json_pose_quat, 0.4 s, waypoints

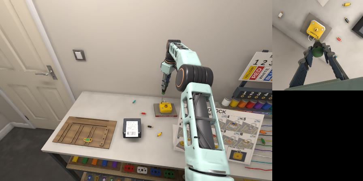R 722 31 250, 3 1 -100, -82 57 -2, 31. Base. Camera 5 146 774, 77 10 -64, 13 -99 0
{"arm": {"position": [0.722, 0.031, 0.250], "rotation": [0.018, -0.464, 0.886, -0.002], "gripper": 0.031}, "base": [0.000, 0.000, 0.000]}

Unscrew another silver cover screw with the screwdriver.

{"arm": {"position": [0.723, 0.032, 0.246], "rotation": [0.015, -0.704, 0.710, -0.009], "gripper": 0.000}, "base": [0.000, 0.000, -0.001]}
